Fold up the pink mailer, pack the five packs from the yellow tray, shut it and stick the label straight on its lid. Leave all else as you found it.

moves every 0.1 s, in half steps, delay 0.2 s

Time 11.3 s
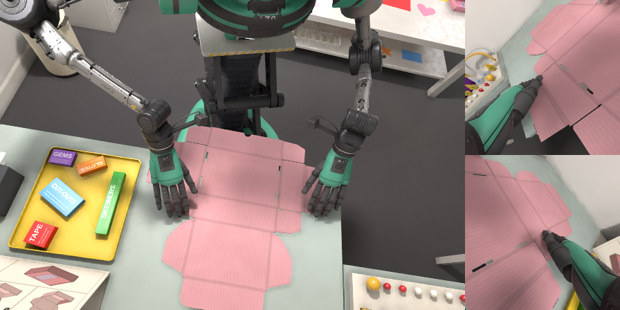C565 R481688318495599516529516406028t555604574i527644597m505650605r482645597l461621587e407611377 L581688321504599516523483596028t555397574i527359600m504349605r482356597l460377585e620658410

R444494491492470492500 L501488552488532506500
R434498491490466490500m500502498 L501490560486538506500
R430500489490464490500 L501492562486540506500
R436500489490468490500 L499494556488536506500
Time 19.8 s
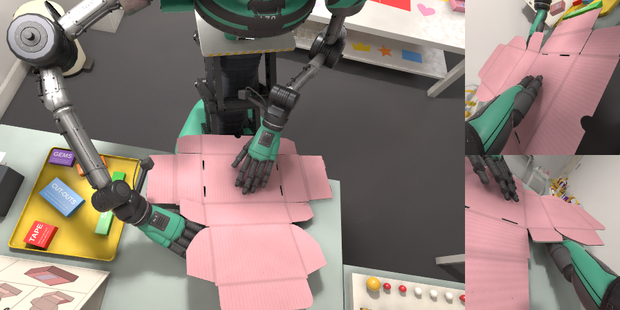C565 R485694284510599495592489463032t557602577i527644596m504652604r482645597l460623585e418616359 L534695335498600493538507592034t555397574i528354593m502342596r482355598l460377585e595668426

R547442549506506506500t506502493m500499500 Li500504504m513517516
R537450545504506508500t504501495m500499501 Li500502502r502500498
R525468543504506506500t503500497i500499501 Li501498499m505515512r500498497
R519482542t505499497 L500516504m504513510r499498496
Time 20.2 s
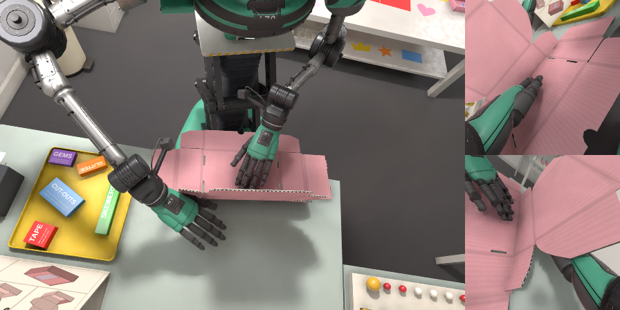C565 R492683293503600498590497456030t556605572i527644596m504654601r482645597l460623585e414610361 L534696336498600494539506592027t555397574i526359599m511349605r485359603l460377585e595668426

R515490540500504500500 Li500498498m503513510r498497495
R513494538t502499500 Lm502512510r498496493
R513498538500502500500t501499501 Lm501511510r498495492
R513500538500502500500t499500502 Lm500511510r498496494
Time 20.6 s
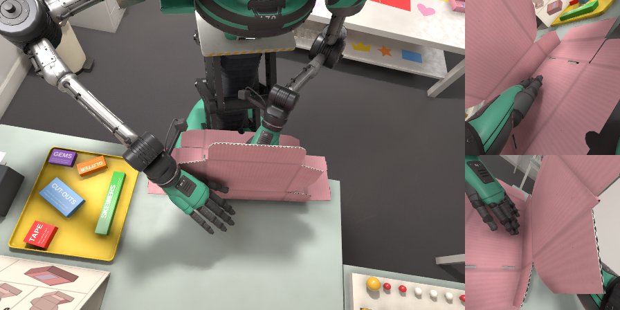C565 R496678301500600500588500453029t559605569i527643597m504653602r482645597l460623585e412607363 L534696336498600495539505592028t555397574i527357598m512350604r485359603l460377585e595668425

R513504540t498500502 Lm500511510r499498498
R511508540t497500502 Lm499510510r500501502
R509510538t497500502 Lm499510510r500501502
R509512536t497500503 Lm498510510
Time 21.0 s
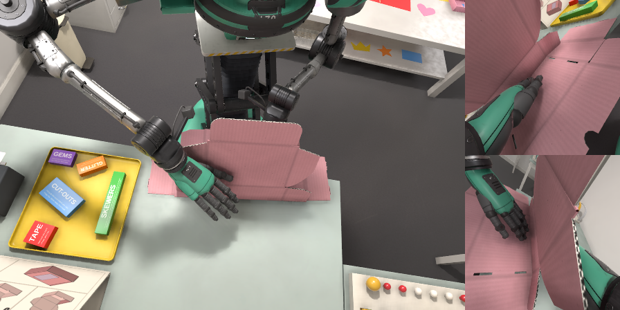C565 R499678309501600500587499451029t558605571i527643597m504653602r482645597l460623585e411607366 L534696336498600495540505592029t555397574i526356597m510349604r482354595l460377585e595668425

R509518536500500502500t495500503 Lm498511511
R507522534t496500503 Lm497511510
R507522532t498499503e498498502 Lm496509509
R505520526 Lm496509509
